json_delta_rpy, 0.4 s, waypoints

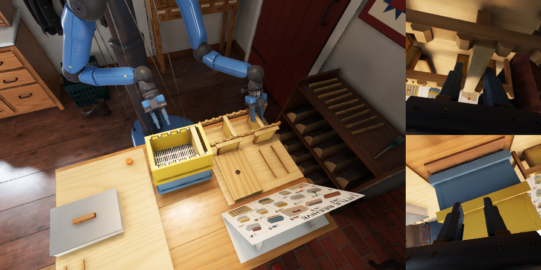R 342 -214 178, 70 -27 -66, 50 85 18, 35. L 629 148 109, 44 -25 -86, 50 87 0, 36. Base. Camera 804 -547 921, -33 45 -83, 78 63 4

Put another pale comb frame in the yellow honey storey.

{"right": {"position": {"x": 0.3, "y": -0.7, "z": 0.3}, "rotation": {"roll": -0.1, "pitch": 0.2, "yaw": -0.1}}, "left": {"position": {"x": 0.0, "y": 0.0, "z": 1.3}, "rotation": {"roll": -0.1, "pitch": 0.5, "yaw": -0.5}, "grip": 0.00}, "base": {"forward": -0.1, "left": -0.2, "turn_left": 0.0}}
